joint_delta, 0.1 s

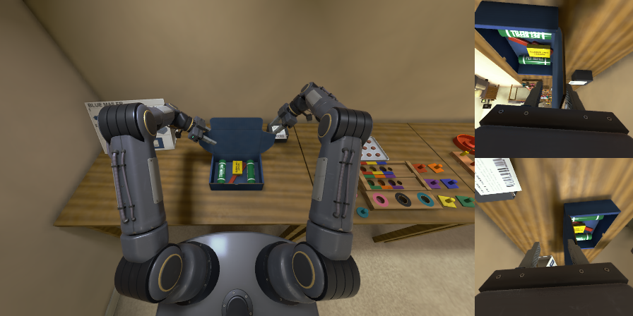R joints -2 55 -19 50 28 79 75, 640 -181 228, 1 53 -85, -100 0 -1, 56. L joints -7 51 -24 71 49 73 58, 591 114 208, 2 -74 -67, 100 -1 4, 45. Torso joints 528. Base. Head 0 53. Camera 48 0 773, 60 0 -80, 0 -100 0

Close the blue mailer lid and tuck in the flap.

R494484501541500471487500 L500501500500500500501467 B500500500
